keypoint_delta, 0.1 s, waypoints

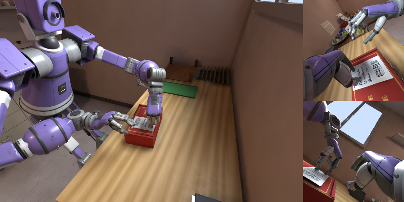R -102 417 386, 82 53 -21, 52 -85 -13, 42, tips 15 18 124, 24 75 125, 6 76 125, -10 40 66. L -8 462 464, 0 100 -1, 8 1 100, 11, tips 15 -29 124, 15 -65 125, 6 -43 72, -10 -40 64. Base. Camera 1372, -1 59 81, 100 2 0

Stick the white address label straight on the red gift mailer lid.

R512491457493512504503496492t500493500i500507500m500507500r500500500 L488506504499500506499500497t500500501i500500501m500499499r500500499 B500501500
